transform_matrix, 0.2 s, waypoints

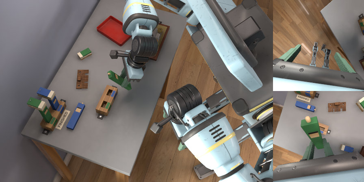R 486 -162 146, 36 -5 -93, -15 -99 0, 28. L 413 128 238, 0 0 -100, 0 -100 0, 110. Base. Camera 670 418 1127, -19 -46 -87, -94 35 2
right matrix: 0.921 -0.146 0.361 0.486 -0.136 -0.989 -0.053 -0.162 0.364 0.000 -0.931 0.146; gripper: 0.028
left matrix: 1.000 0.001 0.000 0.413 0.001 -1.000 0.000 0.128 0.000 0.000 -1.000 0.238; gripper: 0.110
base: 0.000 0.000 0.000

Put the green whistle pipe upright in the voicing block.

right matrix: 0.850 -0.263 0.457 0.508 -0.230 -0.965 -0.128 -0.155 0.475 0.004 -0.880 0.152; gripper: 0.000
